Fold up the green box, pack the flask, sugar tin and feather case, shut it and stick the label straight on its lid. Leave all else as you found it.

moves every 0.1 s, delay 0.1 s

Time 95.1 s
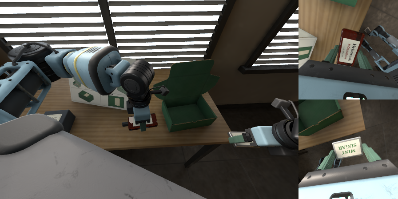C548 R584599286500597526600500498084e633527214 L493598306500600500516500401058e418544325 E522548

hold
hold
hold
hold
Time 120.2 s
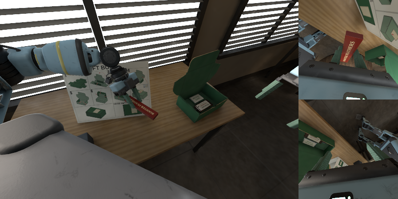C548 R598572300463592488499487401110e626520229 L487596327541585466563500578035e394541315 E522548

hold
B501498502
B501495504
B502493506
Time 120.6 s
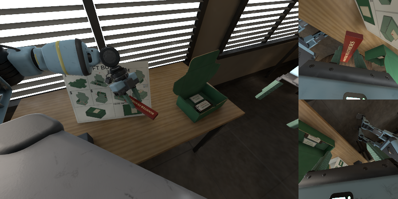C548 R598572300463592488499487401110e627520229 L487596327541585467563500578035e394541315 E522548

B502491508
B503488510
B504486511
B504484513
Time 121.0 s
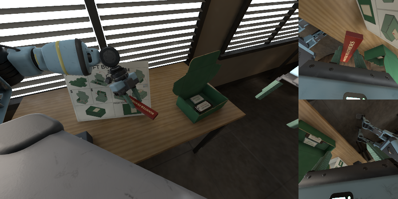C548 R598572300463592488499487401110e627520229 L487596327541585467563500578035e394541315 E522548

B505482515
B506480517
B506479519
B506477521
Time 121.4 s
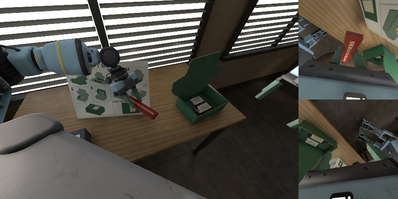C548 R598572300463592488499487401110e627520230 L487596327541585467563500578035e394541314 E522548

B507474522
B508472523
B508471525
B508470526
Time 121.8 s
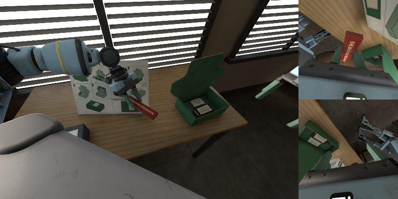C548 R598572300463592488499487401110e626520229 L487596327541585467563500578035e394541315 E522548

B509468527
B510467528
B510466530
B510465531
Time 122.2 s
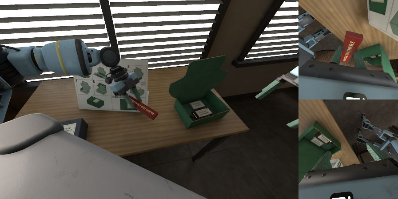C548 R598572300463592488499487401110e628520230 L487596327541585467563500578035e394541314 E522548

B510464531
B511463532
B511462533
B511461533
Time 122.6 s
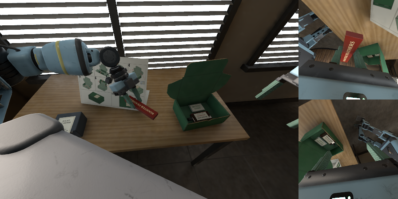C548 R598572300463592488499487401110e628520231 L487596327541585467563500578035e395541314 E522548

B511461533
B512461534
B512461534
B511460534
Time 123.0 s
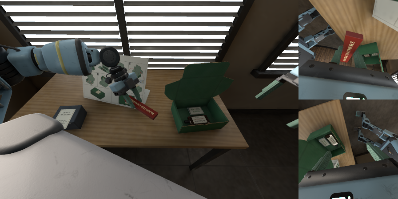C548 R598572300463592488499487401110e628520231 L487596327541585467563500578035e395541314 E522548

B511460534
B511461534
B511461533
B511462533
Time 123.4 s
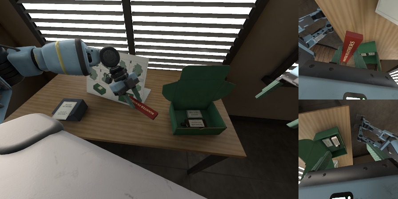C548 R598572300463592488499487401110e628520230 L487596327541585467563500578035e394541314 E522548

B511463532
B511463532
B511464531
B510465530
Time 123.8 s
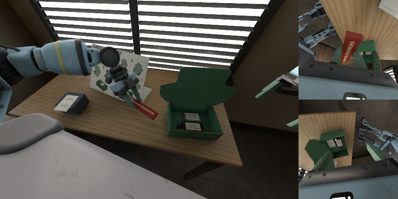C548 R598572300463592488499487401110e628520230 L487596327541585467563500578035e394541314 E522548

B509466529
B509467528
B509469527
B509470526
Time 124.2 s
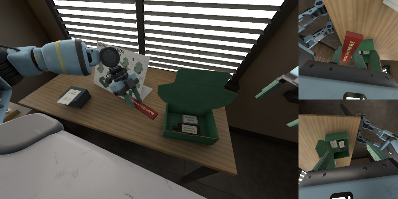C548 R598572300463592488499487401110e626520229 L487596327541585467563500578035e394541315 E522548

B508471524
B507473523
B507475521
B507477520
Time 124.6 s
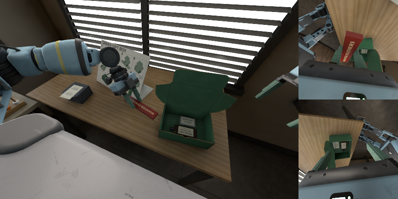C548 R597572300463592488499487401110e627520230 L487596327541585467563500578035e394541314 E522548

B506479518
B505481516
B504483515
B504485513
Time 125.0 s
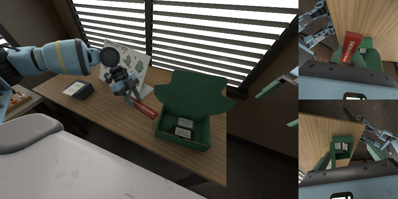C548 R597572300463592488499487401110e627520230 L487596327541585467563500578035e394541314 E522548

B504487511
B503490509
B502492507
B501494505
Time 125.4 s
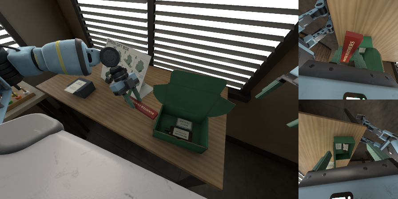C548 R597572300463592488499487401110e626520229 L487596327541585467563501578035e394541315 E522548

B501496503
hold
hold
hold
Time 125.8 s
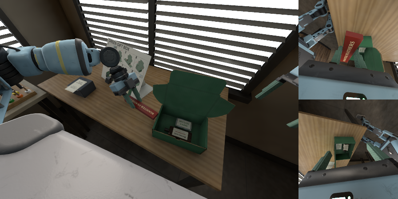C548 R597572300463592488499487401110e626520229 L487596327541585467563500578035e393541315 E522548

hold
hold
hold
hold
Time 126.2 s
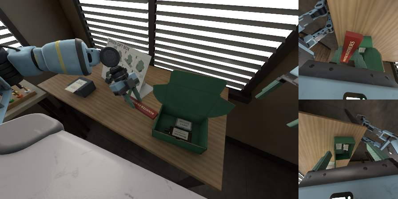C548 R598572300463592488499487401110e626520229 L487596327541585467563500578035e394541315 E522548

hold
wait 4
R492500499500502500500 L520504493500497500500
R483500498500504500500 L540508485500494500500
R481500498500504500500 L547510482500492500500
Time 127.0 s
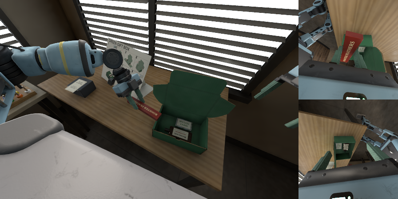C548 R594572299463592489496487401110e627520228 L495597324542585468559501581035e399541318 E522548

R481500498500504501500 L546510483500492500500e533497515
R480500498500504501500 L546510483500492500500e535495514
R480500497500504500500 L546509483501493499500e538497513
R481500498500504500500 L543511484501493499500e537499510
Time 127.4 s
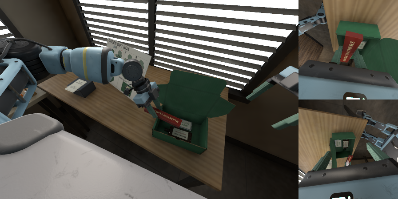C548 R585572298462592491490487401110e626519228 L516602316546585474549500587035e415540324 E522548

R482500498500504500500 L538514485500494500500e536501508
R488499499500503501500 L531518489500496500500
L523525491500497500500
R500499500500500500500 L516525494
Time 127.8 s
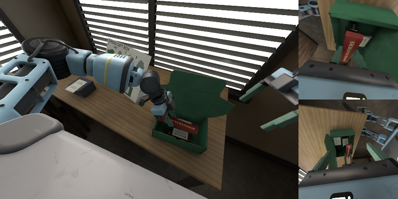C548 R580572298461592493486486402110e626518228 L529609311547585477543501590035e427542327 E522548

L510527496
R500500500 L506525497
L504521498e509509501
L503519499
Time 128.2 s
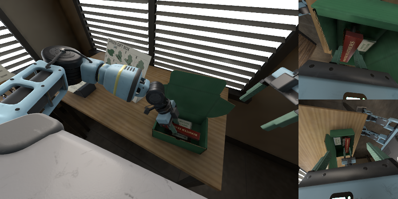C548 R580572298461592493486487402110e626518228 L533621309548585477543500590035e435548327 E522548

L502517500
L501516500
L500515499
L500509500
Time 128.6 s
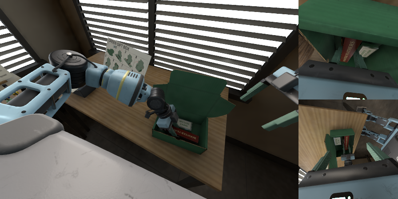C548 R580571297461592493486487402110e626518228 L534628309548585477542500591035e436552327 E522548

L500503500
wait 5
R501500500
hold
hold
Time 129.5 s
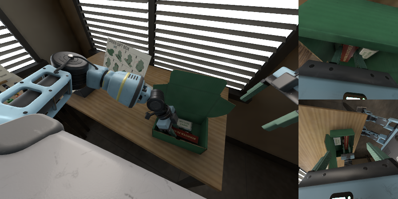C548 R581572297461592493486487402110e626518228 L534628309548585477542500591035e436552327 E522548

hold
R490497524 L500502500500500500490
R481493548e472493546 L500501500500500500516
R475492556e465495551
R475493553e462498548 L499498501
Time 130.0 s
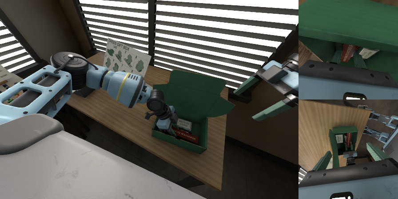C548 R575570311461592492486486402110e616517243 L534628309548585477542500591045e436553327 E522548

R474497546 L497485500
R472499539 L493469503500500500507
R470503531 L483460508e477476499
R468507524 L474458511500500500508
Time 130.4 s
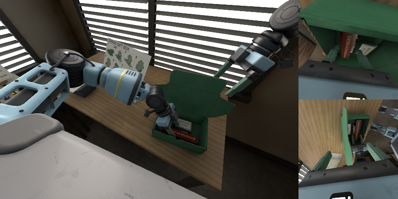C548 R563569329461592492487486402110e601519260 L532620310548585477542500591058e430546327 E522548

R467510519 L470457514500500498500
R468512514 L469456516499500495508
R473512508 L471453520498501489500
R480512502 L475450523497501484508
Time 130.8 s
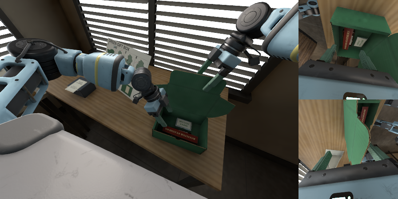C548 R550574337461592492487486402110e591523267 L519600317553581477542498591074e411541323 E522548

R487512496e501499499 L478450525496501480500
R493511491501500500500 L481452527496501477508e463512482
R496510488504500499500 L489463529496502475500e476518487
R495508488507500497500 L498476531496502473510e490526493
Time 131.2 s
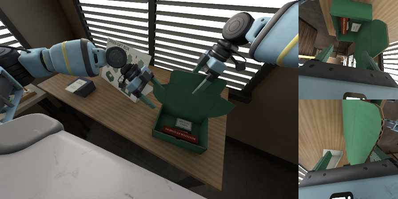C548 R544579335462592494486488402110e594521265 L509578328575560472542489590090e395546316 E522548

R496510489510500495500 L509497533495501472500e505538500
R496512490513500495500 L519513536495501471510
R495516491514500495500 L525526534495501473500
R496519493514499495500 L527529532496501474500
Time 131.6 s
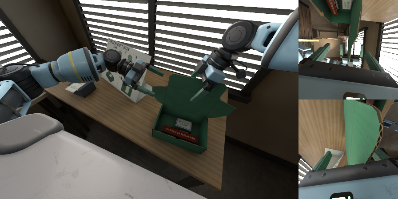C548 R543580330469595510485506401110e600514259 L514578343592521466538478590110e403566317 E522548

R496525495515499495500 L521523524497501481500e539547499
R496530498517499495500 L510512511498500491500
R497526501518499496500
R499524502517499495500 L500500499
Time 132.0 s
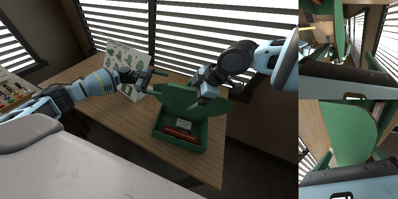C548 R542589327479593531487529405110e600509255 L520585350594499465533474591110e412578316 E522548

R501524505514499495500
R503523508511499497500e491503508
R503521509509499497500e514530507
R503515506506500498500e523538504
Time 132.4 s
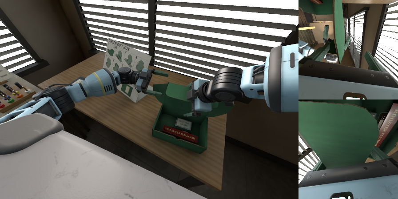C548 R542598330484586549491548413110e599512258 L520585350594499465533474591110e413578317 E522548

R504507504
hold
hold
R499488495493501503500e508503495
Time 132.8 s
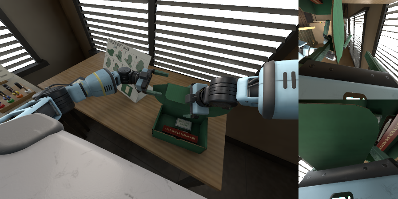C548 R543601331486584552492552415110e602516258 L520585350594499465533474591110e413578317 E522548

R497474489487501506500e510500492
R497466489485500508500
R498465491484500508500
R505472493487500510500
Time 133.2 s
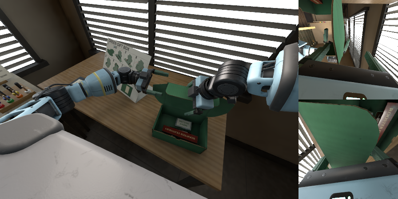C548 R542590327479591536488534407110e605516255 L520585350594499465533474591110e413578317 E522548

R514477497492501513500
R529487498498503517500
R540495497503504521500
R545499497506504523500
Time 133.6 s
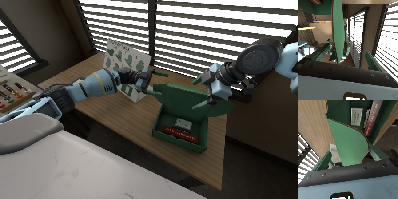C548 R550581325460587529479522405110e619525244 L520585350594499465533474591110e413578317 E522548

R543500498507504523500e534537460
R537501499507503523500e525538465
R530502501508501523500
R523504502510499524500
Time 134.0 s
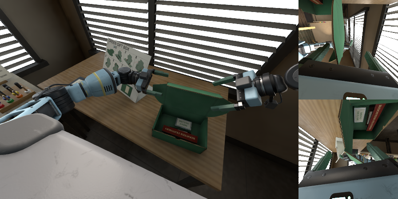C548 R567581324434564539467522408110e631542229 L520585350594499465533474591110e413578317 E522548

R516507502511497525500
R510507502512496525500
R507507503513495524500 L501500500
R503507504512495523500 L505500498
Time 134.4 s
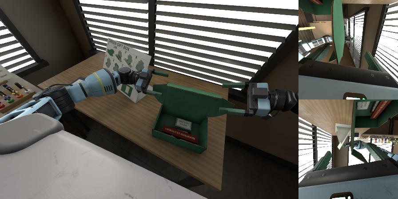C548 R574583325415528544462524411110e630563225 L520585350594499465533474591110e413578317 E522548

R499507505510496520500e483545508 L510500496
R491507506507497513500e483537509 L513500494e507507499
R484506506503498506500e486524509 L512500495e507509499
R488502505 L507500497
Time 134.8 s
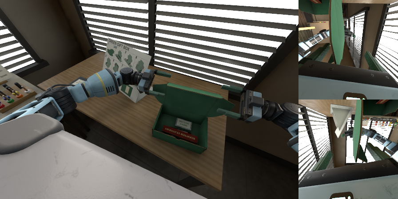C548 R573586328409500541460526412110e623578228 L524585348594499465533474591110e415580316 E522548

R495501502
L500500500
hold
R499500500
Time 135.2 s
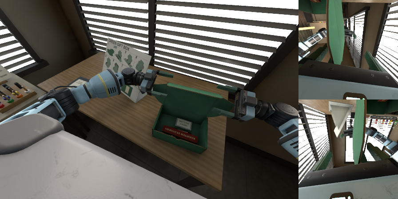C548 R570586328409499541460526412110e623579229 L526585348594499465533474591110e416581317 E522548

R495500500 L501500496500499500500
R491500499500499500500e497506500 L503500492e497506496
R489501496e497508497 L502500489e496508495
R489501492e499507493 L502500487e495507494
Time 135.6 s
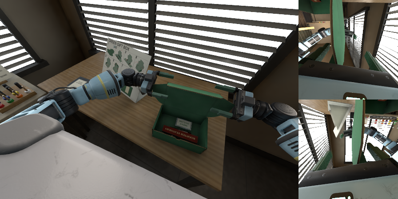C548 R568586328408499540461526412110e623580229 L526585345594499466532474591110e415582316 E522548

R488500490e499508491 L502500485e495509493
R486500490e498511492 L504500483e497511492
R483500490e497513492 L506499481e497513492
R480500490e496514491 L508499478e498514491
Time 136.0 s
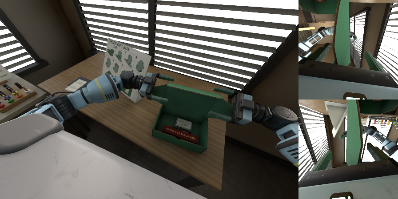C548 R563586323408500540461526411110e622584224 L526585339594500466533474591110e412586312 E522548

R479501491e495514493 L509500479e500514491
R479501493e494513495 L510500481e503513492
R479501495 L512501483
R479500497 L514500484
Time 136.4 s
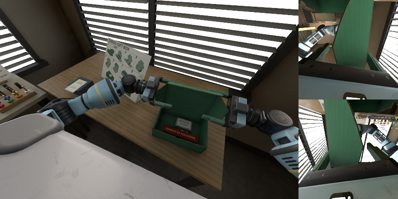C548 R555586319408500540461526412110e621589221 L530585331594500466533474591110e412591309 E522548

R479501500 L515500486
R479500502 L516500487
R480500502 L515500488
R483500502 L513500490
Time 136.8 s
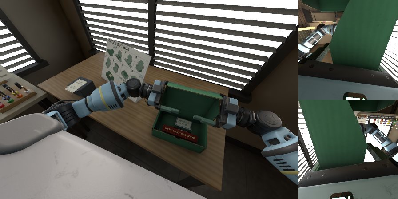C548 R547586320408499540461526412110e619590223 L535585325594499466533474591110e415592309 E522548

R490501501 L508500494
hold
hold
hold
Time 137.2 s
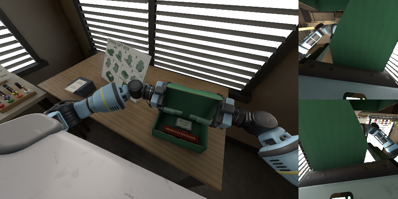C548 R545586320409499541460526412110e618591223 L537585324595499468531474591110e416593309 E522548

R491502490502498500500 L500502487501502499500
R488505481503498499500 L496504478503502499500
R486508477504498498500 L494508473504502499500
R486510478504498499500 L495509474504503498500
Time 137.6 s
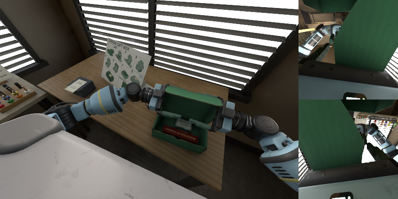C548 R543587315409499542460530413110e619592220 L535586320595499469530470591110e413594307 E522548

R487512479503497499500 L496512475
R488513480 L496513477500502500500
R489514481496498502500 L495514478496502502500
R492513483491498504500 L494513482491503503500
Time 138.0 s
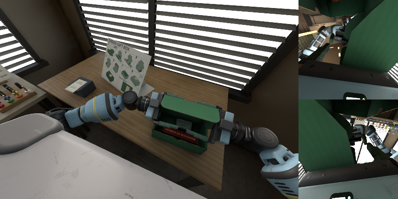C548 R540592305409499542460534415110e620595211 L531591310595499469529467590110e406597302 E522548

R499510486485498506500 L491509489485503505500
R507504491481498507500e510488494 L489503498481502507500e488489503
R510496496479499508500e511484498 L490497503480501508500
R508493499478500509500e507489499 L493494504479500509500
